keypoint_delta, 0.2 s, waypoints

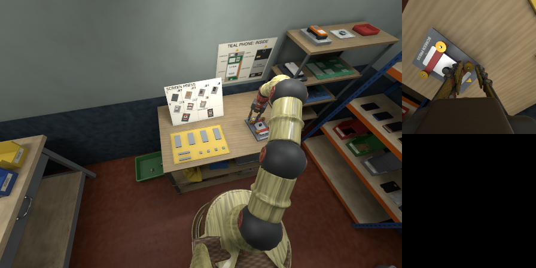R 387 890 690, 0 100 -1, -86 0 51, 34. Base. Camera 966, 0 85 53, 100 0 0

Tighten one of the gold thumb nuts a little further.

R500511500500500501500500501 B500500500
